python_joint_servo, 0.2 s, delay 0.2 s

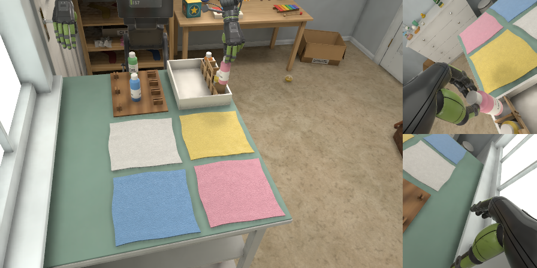R joints -16 147 9 108 119 -31 35, 500 -297 1062, 0 0 -100, 100 0 0, 96, tips 15 -12 123, 21 106 124, 4 106 125, -13 107 122, -28 104 102. L joints 104 50 -93 82 75 -69 39, 615 300 1023, 0 0 -100, -100 -6 0, 18, tips 15 -30 124, 24 -65 126, 6 -62 125, -10 -43 56, -22 -42 51. Torso joints 361. Base. Camera 1691 -54 1682, -69 18 -70, 18 98 7
right.servo_j([-0.282, 2.559, 0.163, 1.885, 2.073, -0.545, 0.612])
right.gripper.move(0.096)
right.move_thumb(0.015, -0.012, 0.123)
right.move_index(0.021, 0.106, 0.124)
right.move_middle(0.004, 0.106, 0.125)
right.move_ring(-0.013, 0.107, 0.122)
right.move_little(-0.028, 0.104, 0.102)
left.servo_j([1.814, 0.865, -1.617, 1.429, 1.316, -1.211, 0.677])
left.gripper.move(0.018)
left.move_thumb(0.015, -0.030, 0.124)
left.move_index(0.024, -0.065, 0.126)
left.move_middle(0.006, -0.062, 0.125)
left.move_ring(-0.010, -0.043, 0.056)
left.move_little(-0.022, -0.042, 0.051)
torso.move(0.361)
base.move(0.000, 0.000, 0.000)

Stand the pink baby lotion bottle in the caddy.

right.servo_j([-0.281, 2.559, 0.164, 1.884, 2.075, -0.547, 0.611])
left.servo_j([1.814, 0.865, -1.661, 1.438, 1.316, -1.172, 0.697])
left.gripper.move(0.003)
left.move_thumb(0.018, -0.050, 0.118)
left.move_index(0.022, -0.052, 0.121)
left.move_middle(0.005, -0.055, 0.122)
left.move_ring(-0.010, -0.042, 0.056)
